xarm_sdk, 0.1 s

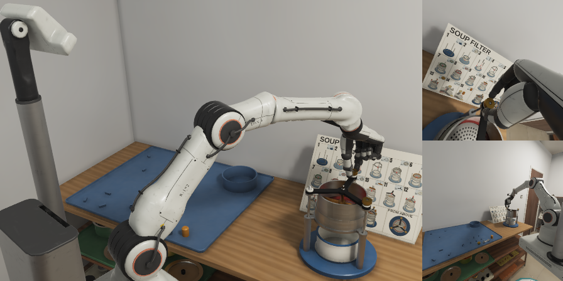R 825 -141 277, 0 0 -100, 100 1 0, 14, tips 21 41 177, 22 90 178, 10 64 99, -14 59 88, -31 58 79. Base. Camera -442 -795 1036, 63 65 -42, 71 -71 -4
arm.set_servo_cartesian([825.1, -141.1, 276.9, 179.8, 0.2, 90.4])
arm.set_gripper_position(90)
arm.move_thumb(20.7, 41.1, 177.0)
arm.move_index(22.3, 89.8, 178.0)
arm.move_middle(9.7, 63.9, 98.7)
arm.move_ring(-13.9, 58.8, 87.6)
arm.move_little(-30.6, 58.2, 79.1)
base.move(0.0, 0.0, 0.0)

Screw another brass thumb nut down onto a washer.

arm.set_servo_cartesian([825.1, -141.1, 277.0, 179.8, 0.2, 90.4])
arm.set_gripper_position(94)
arm.move_thumb(11.0, 41.7, 176.4)
arm.move_index(31.8, 89.2, 177.5)
arm.move_middle(9.6, 63.8, 98.3)
arm.move_ring(-14.0, 58.8, 87.0)
arm.move_little(-30.6, 58.3, 78.7)
base.move(0.0, -0.1, 0.0)
